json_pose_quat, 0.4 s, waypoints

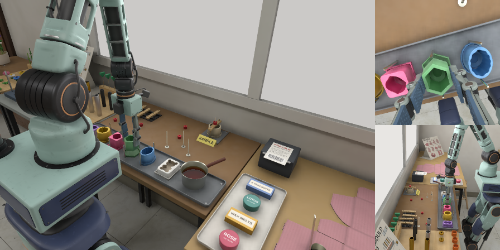R 331 108 75, 0 -1 -100, 0 -100 1, 46. Base. Camera -229 -519 634, 72 47 -52, 56 -83 3
{"arm": {"position": [0.331, 0.108, 0.075], "rotation": [0.005, 1.000, 0.001, 0.001], "gripper": 0.046}, "base": [0.000, 0.000, 0.000]}

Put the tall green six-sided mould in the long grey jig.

{"arm": {"position": [0.331, 0.108, 0.057], "gripper": 0.045}}
